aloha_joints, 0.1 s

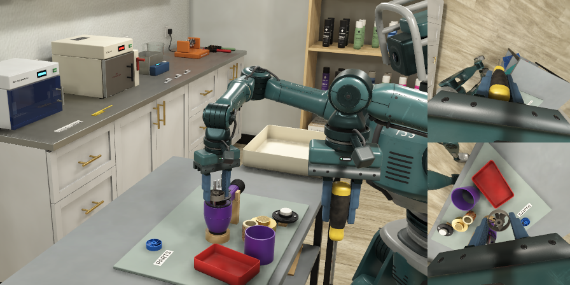R joints 104 46 -103 101 -81 86 -48, 467 -207 1033, 0 -1 -100, 98 21 0, 44. L joints 141 52 -119 95 -60 101 100, 428 298 1215, 0 1 -100, 88 -47 0, 29. Torso joints 431. Base. Camera 890 998 1622, -31 -89 -33, -95 32 2
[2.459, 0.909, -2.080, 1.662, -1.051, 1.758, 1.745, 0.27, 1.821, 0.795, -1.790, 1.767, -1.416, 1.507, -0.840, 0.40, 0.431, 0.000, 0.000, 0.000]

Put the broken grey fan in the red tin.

[2.458, 0.910, -2.080, 1.665, -1.051, 1.757, 1.746, 0.01, 1.719, 0.740, -1.819, 1.731, -1.487, 1.412, -0.947, 0.38, 0.432, 0.000, 0.000, 0.000]
